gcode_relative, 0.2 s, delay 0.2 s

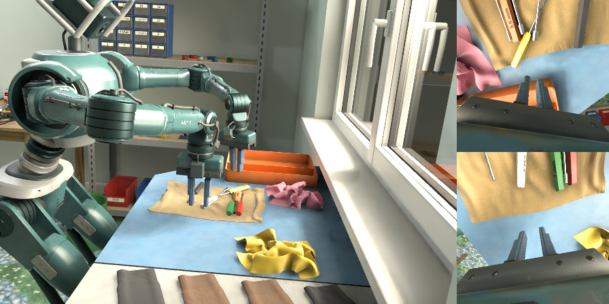R 412 -176 803, 1 1 -100, 100 -6 1, 27. L 492 123 805, 5 5 -100, -88 48 -2, 14. Base. Camera 540 -1229 1242, -6 96 -28, 100 7 6

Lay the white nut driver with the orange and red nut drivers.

T1 G91 G1 X2.3 Y22.7 Z-2.4 A-0.1 B0.0 C-3.3 S26.6
T2 G91 G1 X6.2 Y7.3 Z3.7 A-0.5 B0.8 C-4.5 S24.3
